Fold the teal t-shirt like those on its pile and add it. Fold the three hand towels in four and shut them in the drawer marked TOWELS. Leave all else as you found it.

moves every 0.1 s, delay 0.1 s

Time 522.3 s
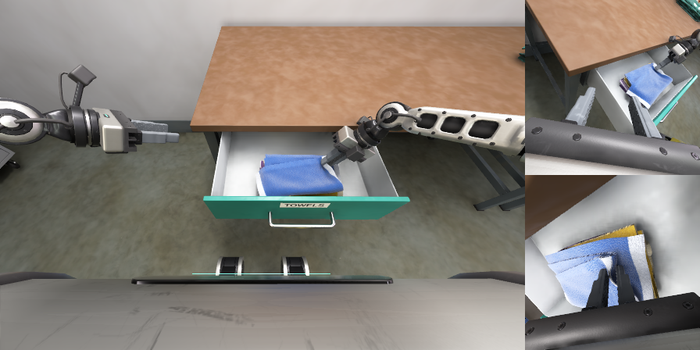C558 R555618339451587501586548485013e617541283 L449576332566557548569480430054e373529248 E500558

hold
hold
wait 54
R501500500500500499500
R503499500500499498500
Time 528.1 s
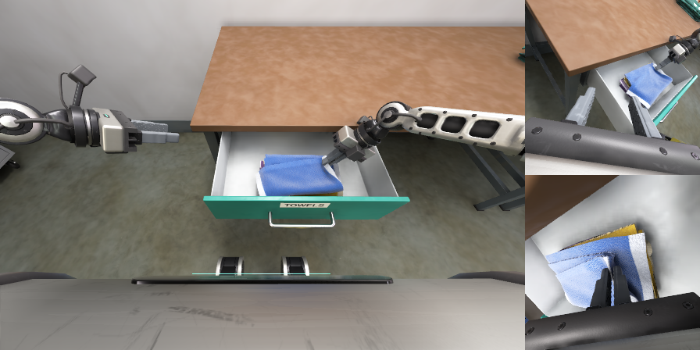C558 R555618339451587501586548485006e617540283 L449576332566557548569480430054e373529248 E500558

R505497500501499498500
R508497501501498498500
R510497501501498498500
R510499502501498497500
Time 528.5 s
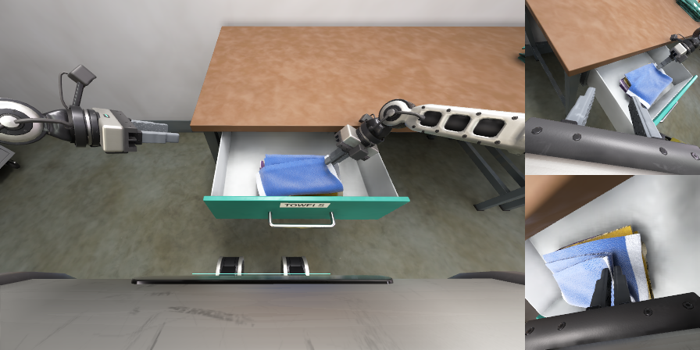C558 R557617339454589500588546488006e618540282 L449576332566557548569480430054e373529248 E500558

R509500501501498497500
R507502501501498497500
R506503501501498498500
hold
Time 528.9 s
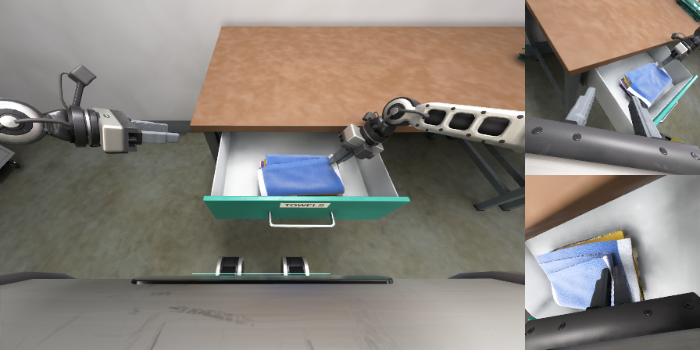C558 R561617339458591501590542491006e618539282 L449576332566557548569480430054e373529248 E500558

R501501500
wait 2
R502500500
R505500500501499500500
R505501500
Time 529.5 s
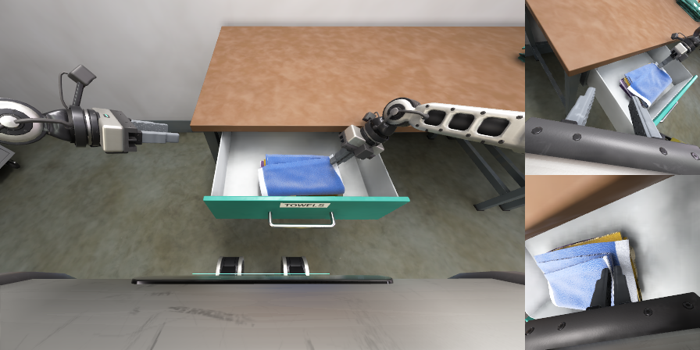C558 R562618339458591500590542492006e618539282 L449576332566557548569480430054e373529248 E500558

R504501500500500500514
R504500500
R505499500500500500522
R505498499
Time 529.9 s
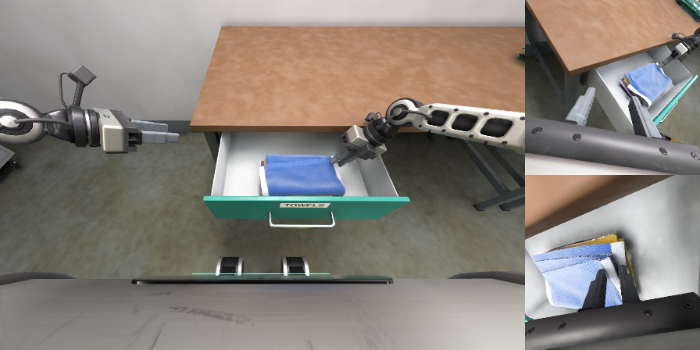C558 R563618339458591501590542492020e619539281 L449576332566557548569480430054e373529248 E500558

R505496499500500499509
R504492498
R503491498501499498500
R501494499
